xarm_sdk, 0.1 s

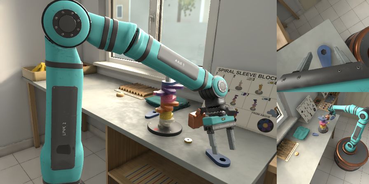R 524 -309 59, -13 -40 -91, -95 31 0, 73. Base. Camera -186 -596 467, 66 70 -28, 73 -68 3
arm.set_servo_cartesian([524.4, -308.6, 58.6, 179.9, -24.9, -107.9])
arm.set_gripper_position(563)
base.move(0.0, 0.0, 0.0)

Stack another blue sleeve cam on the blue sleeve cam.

arm.set_servo_cartesian([524.8, -308.4, 53.8, 179.9, -24.9, -107.9])
base.move(0.1, 0.0, 0.0)
